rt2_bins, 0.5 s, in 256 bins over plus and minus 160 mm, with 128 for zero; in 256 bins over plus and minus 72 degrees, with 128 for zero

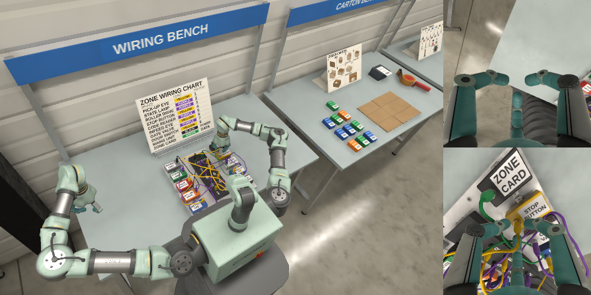R 541 -293 76, -1 0 -100, -92 -39 0, 28, tips 0 -22 146, 19 11 146, -19 11 146. L 441 418 250, 0 0 -100, 86 -50 0, 30, tips 0 23 133, 20 -11 133, -20 -11 132. Base. Camera -242 334 1332, 49 -40 -77, -54 -84 9

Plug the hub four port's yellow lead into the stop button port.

0 128 128 127 128 128 128 232 128 134 128 123 125 128 133 125 128 128 128 128 128 128 128 202 128 128 128 128 128 128 128 128 128 128 128 128
